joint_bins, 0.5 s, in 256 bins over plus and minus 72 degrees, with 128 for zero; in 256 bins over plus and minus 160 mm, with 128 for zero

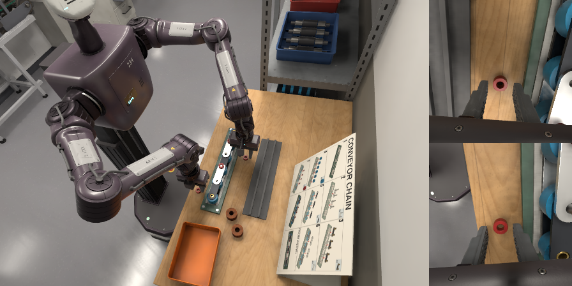R joints 96 42 -121 118 -63 -8 72, 378 -167 32, 0 0 -100, 100 1 0, 34. L joints 93 7 -118 73 -64 10 68, 523 29 33, 0 0 -100, -100 -1 0, 34. Torso joints 799. Base. Camera 692 -545 944, -28 53 -80, 94 31 -12

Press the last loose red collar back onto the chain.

124 126 127 124 131 125 126 78 124 127 127 125 130 126 127 78 128 128 128 128
